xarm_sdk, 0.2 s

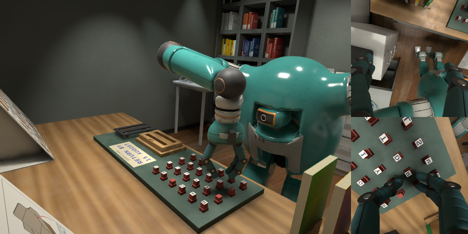R 497 -18 67, -6 0 -100, -74 67 5, 24, tips 0 -21 145, 12 20 146, -12 20 146. L 329 277 322, 0 -1 -100, -1 -100 1, 126, tips 0 75 145, 12 -74 147, -12 -74 147. Base. Camera 1002 219 376, -75 -60 -29, -63 77 4
right.set_servo_cartesian([496.7, -17.7, 66.7, 177.4, -2.2, -132.0])
right.set_gripper_position(160)
right.move_thumb(0.0, -21.0, 145.5)
right.move_index(11.5, 19.8, 146.3)
right.move_middle(-11.5, 19.9, 146.3)
left.set_servo_cartesian([328.8, 277.0, 321.6, 179.5, 0.0, -0.5])
left.set_gripper_position(850)
left.move_thumb(0.0, 75.1, 145.4)
left.move_index(11.5, -74.0, 146.5)
left.move_middle(-11.5, -74.1, 146.5)
base.move(0.0, 0.0, 0.0)

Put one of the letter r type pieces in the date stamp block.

right.set_servo_cartesian([497.5, -19.5, 46.8, 177.4, -2.2, -132.0])
right.set_gripper_position(101)
right.move_thumb(0.0, -16.0, 145.5)
right.move_index(11.5, 15.8, 146.3)
right.move_middle(-11.5, 15.9, 146.3)
left.set_servo_cartesian([329.1, 277.2, 321.6, 179.5, 0.0, -0.5])
base.move(0.1, 0.0, 0.0)
